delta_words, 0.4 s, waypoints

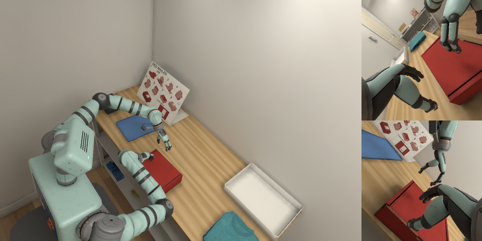R -75 1097 752, 9 99 10, 71 -13 69, 53, tips 13 6 105, 18 71 105, 4 72 105. L 15 1089 872, 2 100 0, -74 1 67, 61, tips 13 -2 105, 18 -76 106, 4 -76 106. Base. Camera 2012, 8 70 71, 99 -11 0

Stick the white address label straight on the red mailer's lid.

R right 40 up 16 near 25 tipaway 12 ccw 9 tipright 10 close 14t500507500i500493500m500493500 L left 71 up 9 away 50 ccw 10 tipright 7 close 33t500483500i500518500m500516500 B500500500
